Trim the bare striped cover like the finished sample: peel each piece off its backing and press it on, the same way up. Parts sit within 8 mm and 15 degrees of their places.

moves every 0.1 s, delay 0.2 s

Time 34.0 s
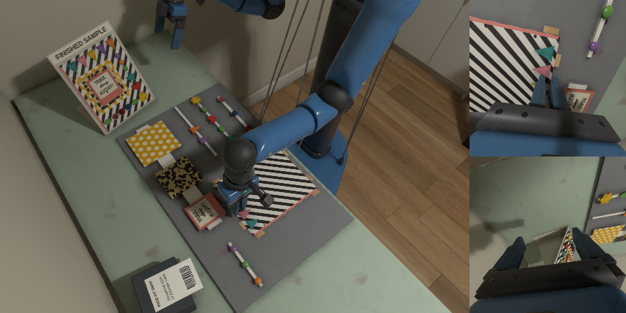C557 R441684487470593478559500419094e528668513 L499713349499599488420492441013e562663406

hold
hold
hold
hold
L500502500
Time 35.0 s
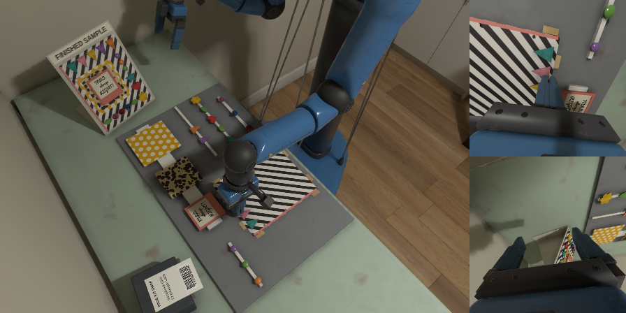C557 R441684487470593478559500419094e528668513 L499715349498599488420491441004e562663406

L500497500
L500501500
L500505500
L500506500
hold
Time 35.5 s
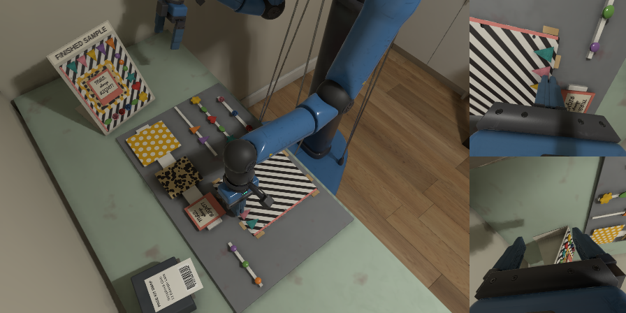C557 R441684487470593478559500419094e528668513 L499715349498599488420491441004e562663406

hold
hold
L500497500
L500490501500500499540
L498485506500500500540
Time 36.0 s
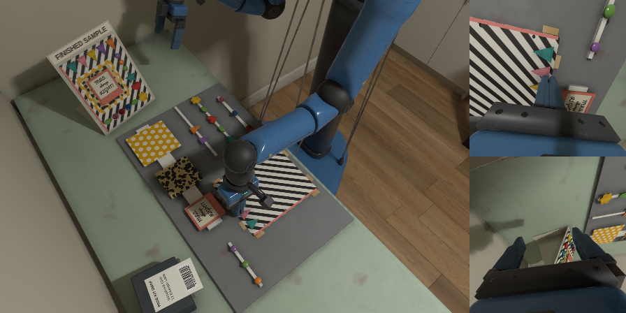C557 R441684487470593478559500419094e528668513 L499714349498599488420491441004e562663406

L495485513501500500540
L491488523501500500535
L487491531502500500500
L485495538503500499500
L483498542503500499500
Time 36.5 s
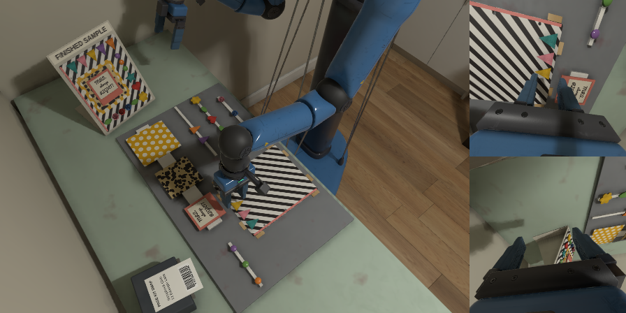C557 R441684487470593478559500419094e527668513 L495707358498599489420492441047e561664409

L482499543
L482500543503500500500
L483500544504500500500
L483500544503500500500
L482500543503500500500
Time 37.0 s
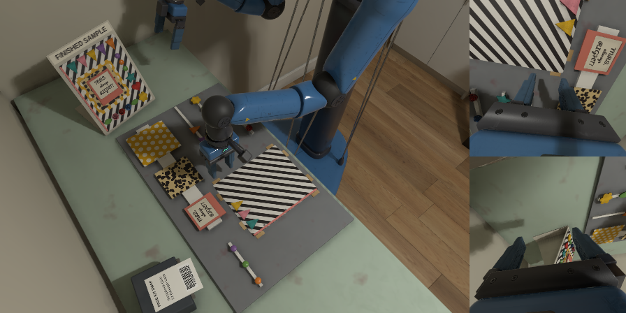C557 R441684487470593478559500419094e527668513 L486707382499600494420496440047e559664414

L482500543503500500500
L483500540503500500500
L486501535
L490501525502500500500
L494501515
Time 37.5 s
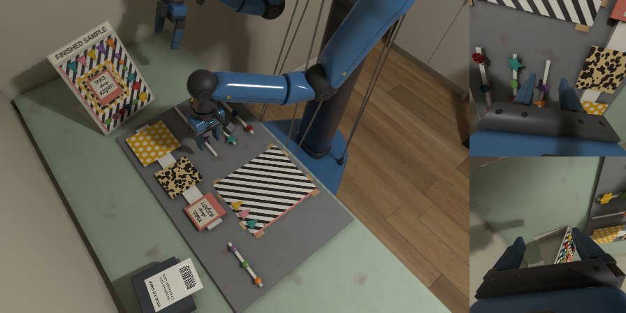C557 R441684487470593478559500419094e527668513 L477707404500600498420499440047e554663419

L497501507
L499500502
hold
hold
hold
L499506500
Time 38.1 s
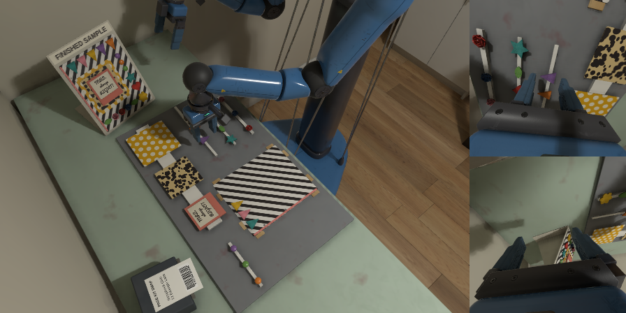C557 R441684487470593478559500419094e528668513 L475708409500600500420500440047e553662420

L499512500
L500514500
L500513500500501500500
L500510500
L500505500500500500500
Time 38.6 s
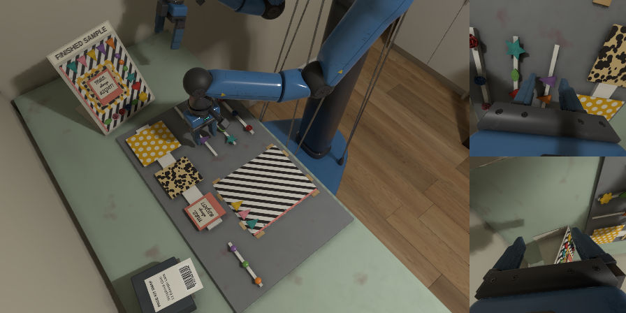C557 R441684487470593478559500419094e527668513 L475713409500600500420500440047e553662420

hold
hold
L500500500500500500481
hold
hold
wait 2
